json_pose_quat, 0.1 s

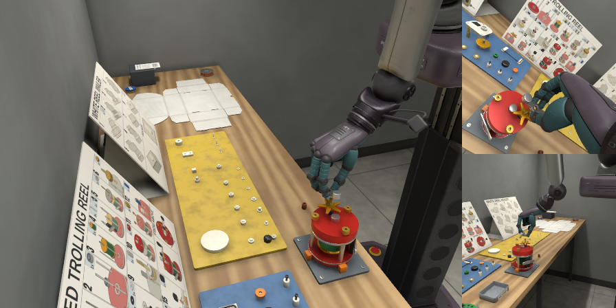R 360 219 162, 10 7 -99, 97 22 11, 10, tips 14 31 124, 23 58 125, 6 56 125, -10 42 56, -22 41 51. Base. Camera 629 773 614, -11 -84 -53, -99 15 -3
{"arm": {"position": [0.360, 0.219, 0.162], "rotation": [0.019, 0.622, 0.781, 0.057], "gripper": 0.010, "thumb": [0.014, 0.031, 0.124], "index": [0.023, 0.058, 0.125], "middle": [0.006, 0.056, 0.125], "ring": [-0.010, 0.042, 0.056], "little": [-0.022, 0.041, 0.051]}, "base": [0.000, 0.000, 0.000]}

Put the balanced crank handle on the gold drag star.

{"arm": {"position": [0.354, 0.226, 0.155], "rotation": [0.015, 0.622, 0.781, 0.057], "gripper": 0.000, "thumb": [0.018, 0.058, 0.114], "index": [0.021, 0.043, 0.120], "middle": [0.005, 0.045, 0.119], "ring": [-0.011, 0.042, 0.056], "little": [-0.021, 0.041, 0.051]}}
